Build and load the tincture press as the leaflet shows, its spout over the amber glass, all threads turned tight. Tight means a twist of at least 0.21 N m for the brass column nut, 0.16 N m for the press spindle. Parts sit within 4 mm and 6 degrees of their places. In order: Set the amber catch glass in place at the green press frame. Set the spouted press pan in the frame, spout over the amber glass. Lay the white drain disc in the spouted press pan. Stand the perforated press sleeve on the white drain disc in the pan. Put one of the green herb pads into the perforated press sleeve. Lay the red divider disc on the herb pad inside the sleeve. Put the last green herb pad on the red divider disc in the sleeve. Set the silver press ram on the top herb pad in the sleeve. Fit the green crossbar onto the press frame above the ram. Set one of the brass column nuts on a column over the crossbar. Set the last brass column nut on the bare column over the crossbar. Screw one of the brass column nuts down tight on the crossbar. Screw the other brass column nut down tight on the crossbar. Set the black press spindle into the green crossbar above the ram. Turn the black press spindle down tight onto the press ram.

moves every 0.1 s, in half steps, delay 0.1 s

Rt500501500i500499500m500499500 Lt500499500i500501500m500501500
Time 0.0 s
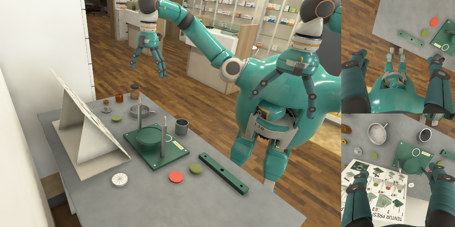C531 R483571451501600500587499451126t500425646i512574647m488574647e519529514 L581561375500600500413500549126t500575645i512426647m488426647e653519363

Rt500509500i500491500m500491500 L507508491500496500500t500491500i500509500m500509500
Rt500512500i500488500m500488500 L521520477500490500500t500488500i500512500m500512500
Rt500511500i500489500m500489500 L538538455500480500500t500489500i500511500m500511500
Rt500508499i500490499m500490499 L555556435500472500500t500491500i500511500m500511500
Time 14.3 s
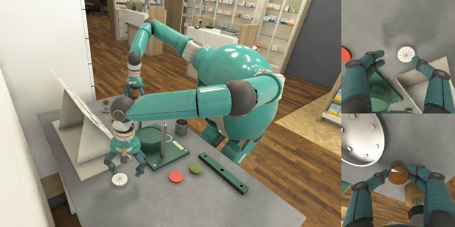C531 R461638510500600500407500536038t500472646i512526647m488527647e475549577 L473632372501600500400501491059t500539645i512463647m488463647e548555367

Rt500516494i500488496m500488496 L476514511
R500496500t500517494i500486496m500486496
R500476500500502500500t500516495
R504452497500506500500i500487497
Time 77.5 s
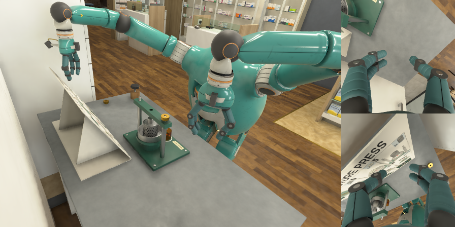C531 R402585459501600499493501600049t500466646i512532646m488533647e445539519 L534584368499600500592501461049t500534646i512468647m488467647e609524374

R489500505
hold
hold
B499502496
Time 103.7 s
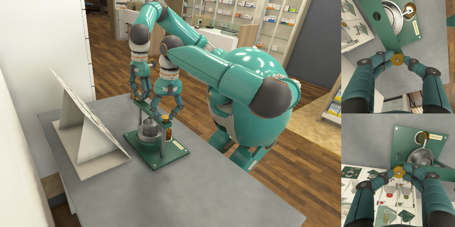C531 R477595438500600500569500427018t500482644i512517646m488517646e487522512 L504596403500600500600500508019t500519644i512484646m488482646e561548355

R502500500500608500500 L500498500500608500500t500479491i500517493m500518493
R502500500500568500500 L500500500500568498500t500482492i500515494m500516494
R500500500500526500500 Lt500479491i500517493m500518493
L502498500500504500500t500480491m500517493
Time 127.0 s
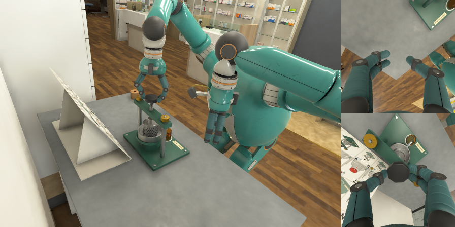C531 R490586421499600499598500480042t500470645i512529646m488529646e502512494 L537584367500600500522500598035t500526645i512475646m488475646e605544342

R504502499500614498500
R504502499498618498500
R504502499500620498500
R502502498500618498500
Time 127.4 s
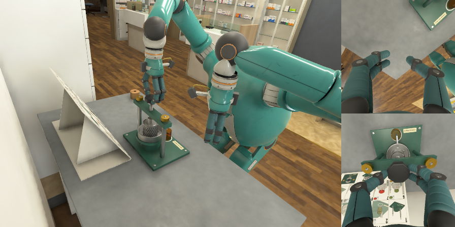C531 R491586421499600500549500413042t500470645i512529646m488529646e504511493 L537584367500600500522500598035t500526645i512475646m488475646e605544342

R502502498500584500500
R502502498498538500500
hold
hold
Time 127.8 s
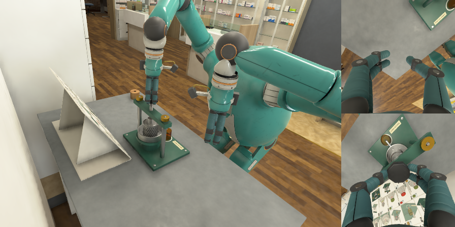C531 R491586421499600500501500400042t500470645i512529646m488530646e509508491 L537584367500600500522500598035t500526645i512475646m488475646e605544342

R502500498500494500500t500523492i500482495m500482495e490506503
R500498498500488500500t500511497i500492498m500492498e483510506
R500498500500478500500t500499500i500501500m500501500e474514511
R500498500500462500500t500498500i500502500m500502500e466520514
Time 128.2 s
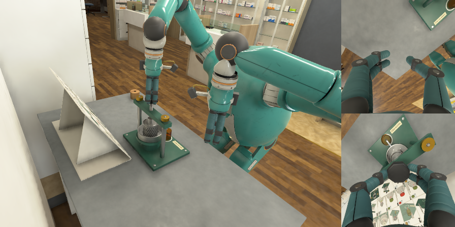C531 R491586421500600501506501400043t500470645i512529646m488530646e507509491 L537584367500600500522500598035t500526645i512475646m488475646e605544342

R500498500500428500500t500497500i500503500m500503500e460528515
R500500500500396502500t500497500i500504500m500504500e451538516
R500500500500384502500t500494500i500506500m500506500
R498500500500380500500t500494500i500506500
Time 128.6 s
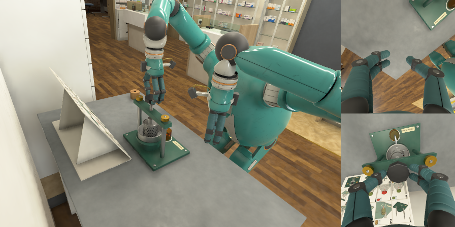C531 R491586421499600500561501421050t500466645i512532646m488533646e499515494 L537584367500600500522500598035t500526645i512475646m488475646e605544342

R498500500500380500500t500496500
R500500500500380502500
R500500500500380502500
R500502498500380502500
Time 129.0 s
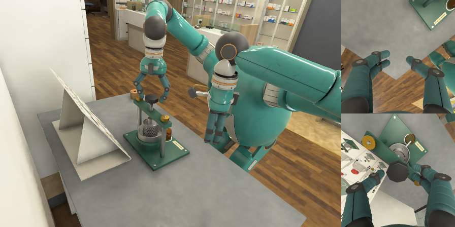C531 R491586420499600499600501497059t500461645i512537646m488537646e492521496 L537584367500600500522500598035t500526645i512475646m488475646e605543342

R500502498502380500500
R500500500502380502500
R500500500500380502500
R500500500500380502500e488520498
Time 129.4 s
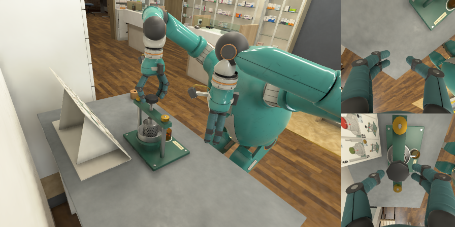C531 R491586420500600499566501575059t500461645i512537646m488537646e488528496 L537584367500600500522500598035t500526645i512475646m488475646e605543342

R500500500502380500500
R500500500500380500500e492514497
R502500500500380502500
R502500500500380502500
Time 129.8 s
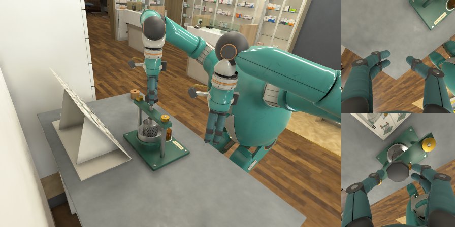C531 R491586420501600499483501599059t500461645i512537646m488537646e485532495 L537584367500600500522500598035t500526645i512475646m488475646e605543342

R500502500502378502500e493518495
R498502500500380502500
R502500500500380502500
R502500500500380502500
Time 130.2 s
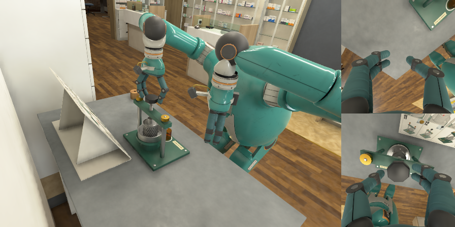C531 R491586420500600500413500550059t500461645i512537646m488537646e484536495 L537584367500600500522500598035t500526645i512475646m488475646e605543342

R500500500500378502500e495514495
R500500500500378500500
R500500500502380502500
R500500502502388502500
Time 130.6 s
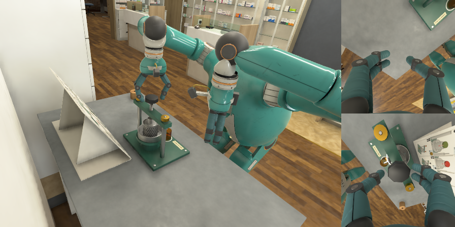C531 R491586420500600499407500464059t500461645i512537646m488537646e482540494 L537584367500600500522500598035t500526645i512475646m488475646e605543342

R500500500500428500500
hold
R500500500500496500500
hold
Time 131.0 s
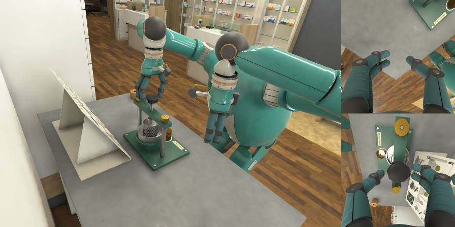C531 R491586420500600500431500428059t500461645i512537646m488537646e481543494 L537584367500600500522500598035t500526645i512475646m488475646e605543342

R500500500t500504500i500496500m500496500
R500500500500504500500t500512500i500488500m500488500
R500500500500506500500t500512500
Rt500506499i500495500m500496500
R500500500500510500500t500513496i500491498m500490498
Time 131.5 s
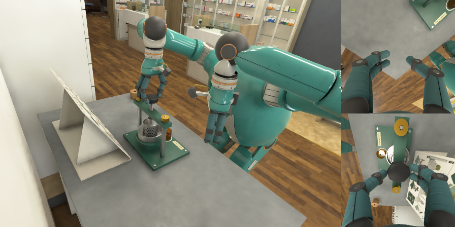C531 R491586420500600500429500430045t500469646i512530647m488531646e481542493 L537584367500600500522500598035t500526645i512475646m488475646e605543342

R500502500500550500500t500522492i500484495m500483495
R500500500500594498500t500523492i500482495m500481495e505484505
R500500500500616498500t500525492i500480495m500480495
R500500500500620498500t500524492
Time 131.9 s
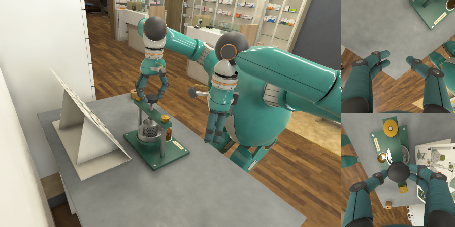C531 R491586420500600500409500459042t500471645i512529646m488530646e482541494 L537584367500600500522500598035t500526645i512475646m488475646e605543342

R500500500500620498500e507480505
R500500502500620498500
R500500502500620500500
R502500502500622498500
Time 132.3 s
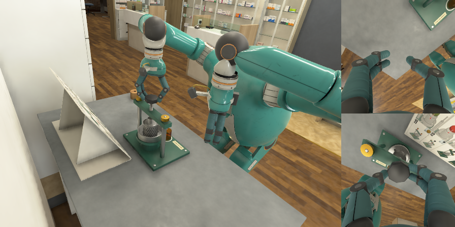C531 R491586420500600500410500544042t500470645i512529646m488529646e483537494 L537584367500600500522500598035t500526645i512475646m488475646e605544342

R502500502498622498500e509476505
R502500502498620498500
R502500502500620498500
R502500500500620498500e514476502
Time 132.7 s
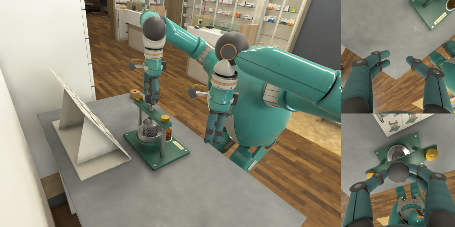C531 R491586420500600500478500597042t500470645i512528646m488529646e485532495 L537584366500600500522500598035t500526645i512475646m488475646e605543342

R502500500498620498500
R502500500498620500500
R502500500500620498500
R502500500500620498500e520472501
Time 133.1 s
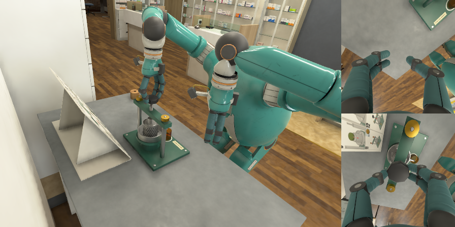C531 R490586420500600500561500579042t500470645i512528646m488529646e488528496 L537584367500600500522500598035t500526645i512475646m488475646e605543342

R502500500498620500500
R504500501500620500500
R502500500500620498500
R502500500500622498500
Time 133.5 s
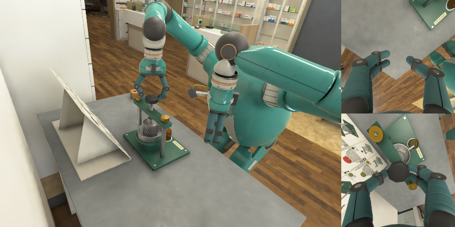C531 R490586420500600500600500503042t500470645i512528646m488529646e492522495 L537584367500600500522500598035t500526645i512475646m488475646e605544342

R502500500500620500500e527470498
R502500500500620500500
R502500500500620500500
R502500500498612498500
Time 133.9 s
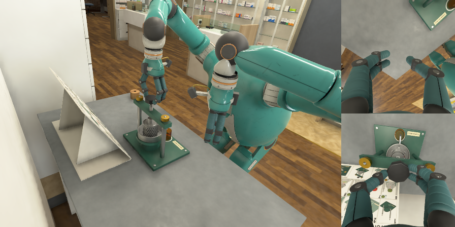C531 R491586420500600500565500424042t500470645i512528646m488529646e497516495 L537584367500600500522500598035t500526645i512475646m488475646e605543342

R502500500498572500500
R502500500500528500500
hold
hold
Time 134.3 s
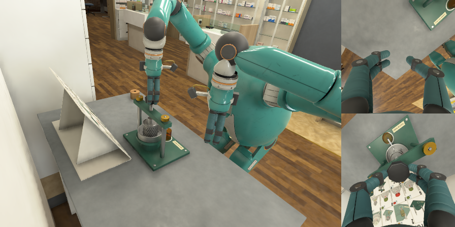C531 R491586421500600500516500401042t500470645i512528646m488529646e501513494 L537584367500600500522500598035t500526645i512475646m488475646e605543342

R502500500500494500500t500513497i500491498m500490498
R502500500500490500500t500501500i500499500m500499500
R500500500500478500500t500498500i500501500m500501500
R500500500500462500500t500497500i500503500m500503500
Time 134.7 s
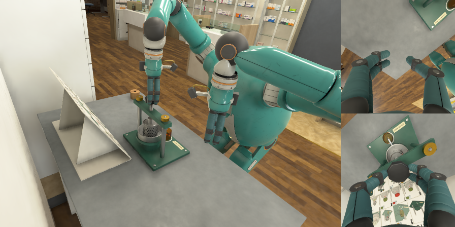C531 R491586421500600500519500402043t500469645i512529647m488530647e500513494 L537584367500600500522500598035t500526645i512475646m488475646e605543342

R500500500500428500500t500497500i500504500m500504500
R500500500500398502500t500494500i500507500m500507500e479520505
R498500500500382502500t500493500
R498500500500380502500t500496500m500504500
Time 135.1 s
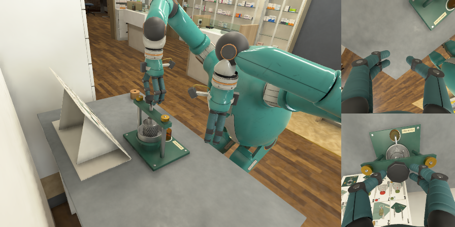C531 R491586420500600500563500423051t500465645i512533647m488534647e497516495 L537584367500600500522500598035t500526645i512475646m488475646e605544342

R498500500500380502500
R500500500500380502500
R500500500502380502500e482522500
R500500500502380502500
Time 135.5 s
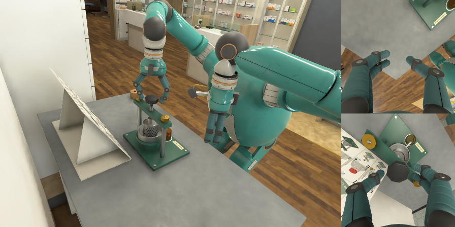C531 R491586420500600499600500500059t500461645i512537647m488537647e491523496 L537584367500600500522500598035t500526645i512475646m488475646e605544342

R500500498500378500500
R500502500500378500500
R500500500500380502500e488520500
R500500500500380502500
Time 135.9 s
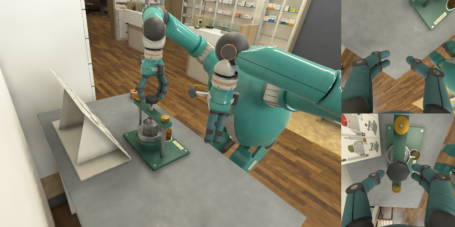C531 R491586420500600500563500578059t500461645i512537647m488537647e488528496 L537584367500600500522500598035t500526645i512475646m488475646e605543342

R500500500500380502500
R500500500500380502500
R502502500502380502500e490520497
R502502500502380502500
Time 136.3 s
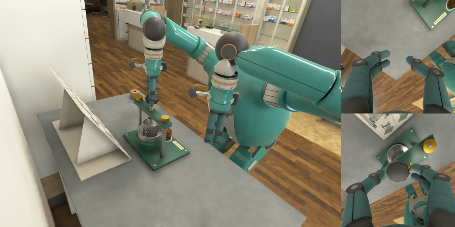C531 R491586420500600499480501598059t500461645i512537647m488537647e485533496 L537584367500600500522500598035t500526645i512475646m488475646e605543342

R500500500500380502500
R500500500500378500500e492518499
R500500500500378500500
R500500500500380502500
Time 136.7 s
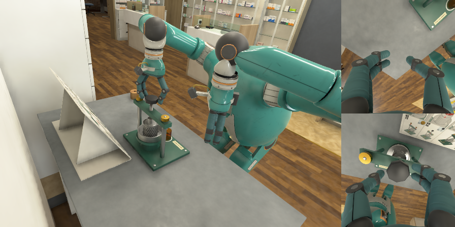C531 R491586420500600500411500546059t500461645i512537647m488537647e483537495 L537584367500600500522500598035t500526645i512475646m488475646e605543342

R500502500500380502500
R500500500502380502500
R500500502502380502500e497512496
R500500500500388502500
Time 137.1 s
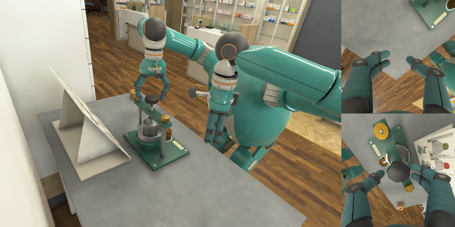C531 R491586420500600500408500460059t500461645i512537647m488537647e481542494 L537584367500600500522500598035t500526645i512475646m488475646e605543342

R500500500500428500500
hold
R500500500500496500500
R500500500
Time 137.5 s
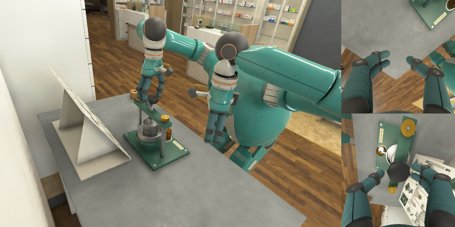C531 R491586421500600500442500419059t500461645i512537647m488537647e481543494 L537584367500600500522500598035t500526645i512475646m488475646e605543342

Rt500504500i500496500m500496500
R500500500500504500500t500512500i500488500m500488500
R500500500500506500500t500512500
Rt500506499i500495499m500495499
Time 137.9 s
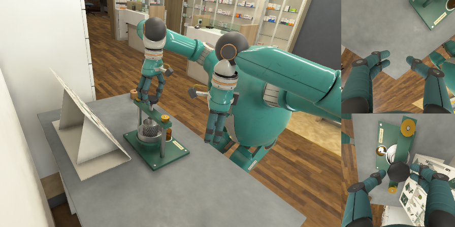C531 R491587421500600500441500419047t500467646i512531647m488532647e481543494 L537584367500600500522500598035t500526645i512475646m488475646e605543342

R500500500500508500500t500512496i500491497m500491497
R500500500500546500500t500521493i500484495m500484495
R500500500500590498500t500523492i500482495m500482495
R500498500500610498500t500524492i500480495m500480495e507478505
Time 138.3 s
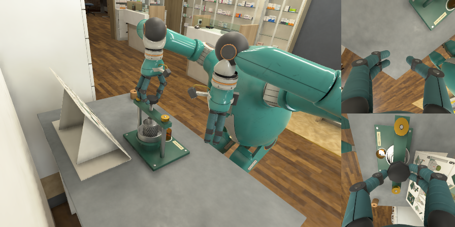C531 R491587420500600500424500436042t500470645i512529646m488530646e481543494 L537584367500600500522500598035t500526645i512475646m488475646e605543342

R500498500500614498500t500524492
R500498500500614500500
R500498502500616500500
R500498502498614498500
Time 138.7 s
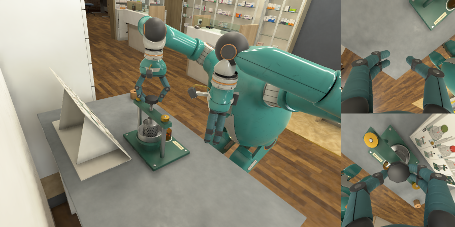C531 R491587420500600500401500513042t500470645i512529646m488529646e482539494 L537584367500600500522500598035t500526645i512475646m488475646e605544342

R500498502498614498500e507478505
R500498502500614498500
R502498500500616498500
R502500500500614498500
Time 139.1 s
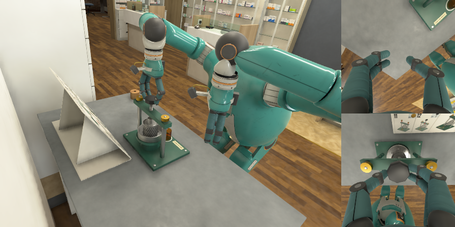C531 R491587420500600500444500583042t500470645i512528646m488529646e484535495 L537584366500600500522500598035t500526645i512475646m488475646e605543342

R502498502498614498500e512476504
R502498502498614498500
R502498502500614498500
R502498500500614498500
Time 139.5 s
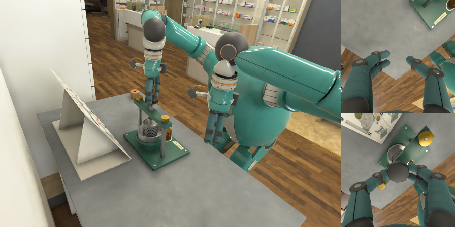C531 R491587420500600500524500597042t500469645i512528646m488528646e486531496 L537584367500600500522500598035t500526645i512475646m488475646e605544342

R502500500498614500500e516472502
R502500500498614500500
R502498502500614498500
R502498500500614498500
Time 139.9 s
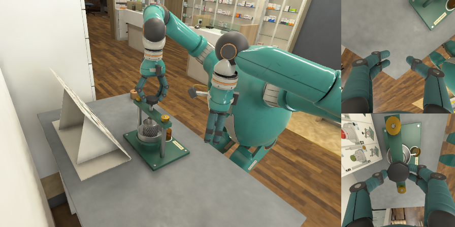C531 R491587420500600500588500547042t500469645i512528646m488528646e489526496 L537584367500600500522500598035t500526645i512475646m488475646e605543342

R502500500500614500500
R502498502500614500500e522472499
R502498500500614498500
R502500500500614498500
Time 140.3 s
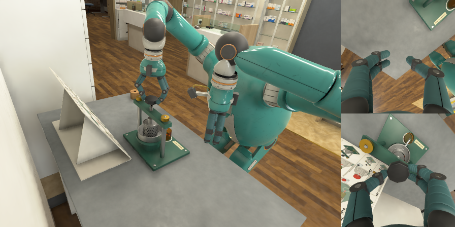C531 R491587420500600500594500465042t500470645i512528646m488528646e493521495 L537584367501600500522500598035t500526645i512475646m488475646e605543342

R502500502498614500500
R502500502500614500500e529470496
R502500500500606498500
R502498500500568498500
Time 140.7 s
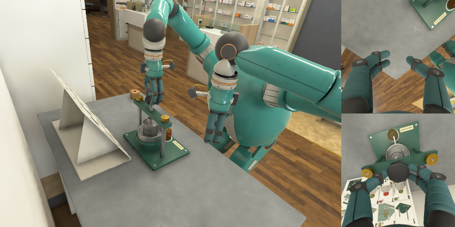C531 R491587420500600500537500407042t500470645i512528646m488529646e498516494 L537584367500600500522500598035t500526645i512475646m488475646e605543342

R502498500500526500500
hold
hold
R502498502500496500500t500519494i500486496m500486496
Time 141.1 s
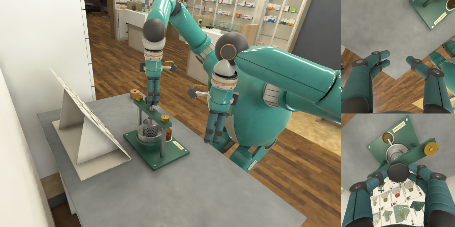C531 R491587420500600500517500402042t500470645i512528646m488529646e500514494 L537584367500600500522500598035t500526645i512475646m488475646e605543342

R502498502500490500500t500507499i500495499m500495499
R500498500500478500500t500499500i500501500m500501500
R500498500500462500500t500498500i500502500m500502500
R500500500500428500500t500497500i500503500m500503500
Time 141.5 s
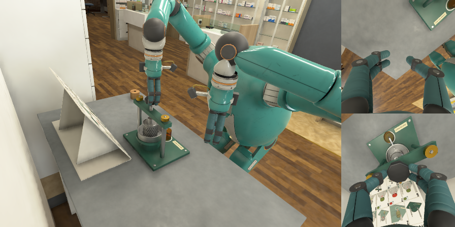C531 R491587420500600500528500404045t500468645i512530647m488530646e500514494 L537584367500600500522500598035t500526645i512475646m488475646e605543342

R500500500500396502500t500496500i500504500m500504500
R498502500500382502500t500493500i500506500m500507500
R500500500500380502500t500495500m500505500
R500500500500380500500t500497500i500504500e479524503
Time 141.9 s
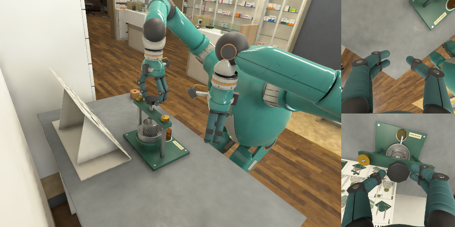C531 R491587420500600499586500449055t500463645i512535647m488535646e495519495 L537584367500600500522500598035t500526645i512475646m488475646e605543342

R500500500500380502500
R500500500500380502500
R500500500502380502500
R500500500502380502500
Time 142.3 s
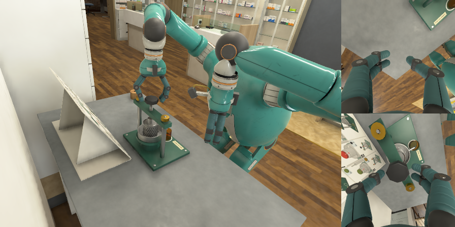C531 R491587420500600499594500534058t500461645i512537646m488537646e490524496 L537584367500600500522500598035t500526645i512475646m488475646e605543342

R500500500500380502500e486522498
R500500500500380500500
R500500500500380502500
R500500500500380502500
